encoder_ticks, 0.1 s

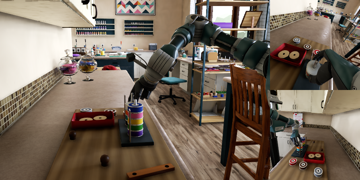R joints 118 29 -121 110 -109 89 -19, 570 -115 112, 38 12 -92, 28 -96 -1, 51, tips 15 12 124, 24 78 125, 6 79 126, -10 43 56, -22 42 51. Torso joints 684. Base. Camera 373 745 366, 21 -95 -22, -98 -21 0
3387,2374,666,3304,806,3065,1833,51,15,12,124,24,78,125,6,79,126,-10,43,56,-22,42,51,684,0,0,2048

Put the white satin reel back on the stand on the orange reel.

3401,2377,676,3305,819,3072,1821,55,16,10,124,24,80,125,6,80,126,-10,43,56,-21,41,51,684,0,0,2048
